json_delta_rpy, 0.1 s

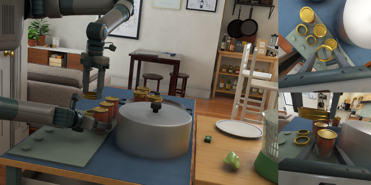R 574 181 42, -5 94 -35, 100 5 0, 86. L 535 161 169, -1 -1 -100, 99 -13 -1, 74. Base. Camera 1390 -832 535, -51 82 -25, 83 55 10

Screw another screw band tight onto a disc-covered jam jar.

{"right": {"position": {"x": 0.3, "y": 0.0, "z": -0.2}}, "left": {"position": {"x": 6.0, "y": 2.5, "z": -6.6}, "rotation": {"roll": 0.1, "pitch": -0.2, "yaw": 1.1}, "grip": 0.53}}
